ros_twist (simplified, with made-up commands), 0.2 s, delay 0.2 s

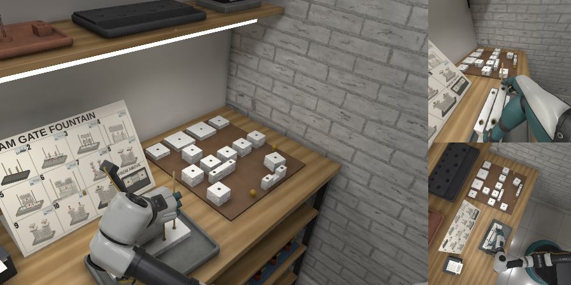R 653 -322 973, 49 -31 -81, -50 -87 3, 96, tips 15 -17 120, 21 111 122, 4 110 124, -12 104 121, -28 102 103. Base. Camera 333 190 1575, 26 -79 -56, -94 -35 6

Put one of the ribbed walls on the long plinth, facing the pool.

twist: {linear: {x: 0.000, y: 0.001, z: -0.112}, angular: {x: 0.00, y: 0.00, z: 0.00}}
gripper: {position: 0.096}
thumb: {thumb_x: 0.000, thumb_y: 0.000, thumb_z: 0.000}
index: {index_x: 0.000, index_y: 0.000, index_z: 0.000}
middle: {middle_x: 0.000, middle_y: 0.000, middle_z: 0.000}
ring: {ring_x: 0.000, ring_y: 0.000, ring_z: 0.000}
little: {little_x: 0.000, little_y: 0.000, little_z: 0.000}
cmd_vel: {linear: {x: 0.000, y: 0.000}, angular: {z: 0.00}}
